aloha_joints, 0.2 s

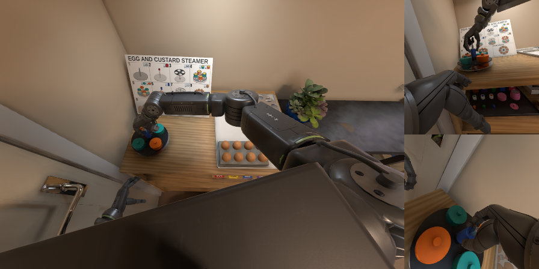R joints 66 4 -88 71 75 -46 -12, 494 153 89, 0 0 -100, 22 97 0, 23, tips 12 21 105, 19 56 106, 5 58 105, -9 36 47, -18 35 43. L joints -53 26 6 121 92 -17 -38, 265 218 8, 27 -57 -78, -96 -9 -27, 81, tips 13 10 103, 18 -89 104, 3 -90 105, -11 -90 102, -24 -88 86. Torso joints 798. Base. Head -15 60. Camera 117 -15 631, 48 -13 -87, -26 -97 0
[-0.927, 0.446, 0.110, 2.107, 1.610, -0.304, -0.665, 1.00, 0.013, 0.010, 0.103, 0.018, -0.089, 0.104, 0.003, -0.090, 0.105, -0.011, -0.090, 0.102, -0.024, -0.088, 0.086, 1.157, 0.069, -1.537, 1.243, 1.306, -0.809, -0.212, 0.29, 0.012, 0.021, 0.105, 0.019, 0.056, 0.106, 0.005, 0.058, 0.105, -0.009, 0.036, 0.047, -0.018, 0.035, 0.043, 0.798, 0.000, 0.000, 0.000, -0.260, 1.047]

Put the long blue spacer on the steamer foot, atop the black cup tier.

[-0.927, 0.446, 0.110, 2.106, 1.610, -0.304, -0.664, 1.00, 0.013, 0.010, 0.103, 0.018, -0.089, 0.104, 0.003, -0.090, 0.105, -0.011, -0.090, 0.102, -0.024, -0.088, 0.086, 1.158, 0.068, -1.537, 1.242, 1.306, -0.810, -0.212, 0.36, 0.012, 0.017, 0.105, 0.019, 0.061, 0.106, 0.005, 0.062, 0.105, -0.009, 0.036, 0.047, -0.018, 0.035, 0.043, 0.798, 0.000, 0.000, 0.000, -0.260, 1.047]
